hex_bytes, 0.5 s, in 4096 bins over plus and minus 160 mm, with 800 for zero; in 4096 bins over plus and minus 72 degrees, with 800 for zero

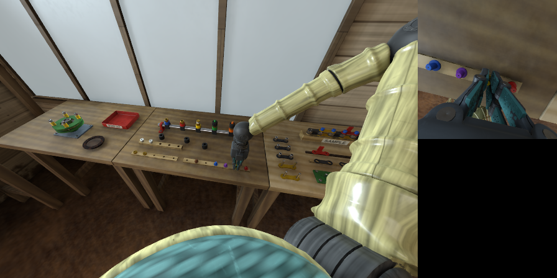R 147 633 474, 0 100 0, 98 0 -18, 7. Head -22 43. Camera 666, 0 69 73, 100 0 0

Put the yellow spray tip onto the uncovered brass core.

8457B46C18007FE79DF03800800
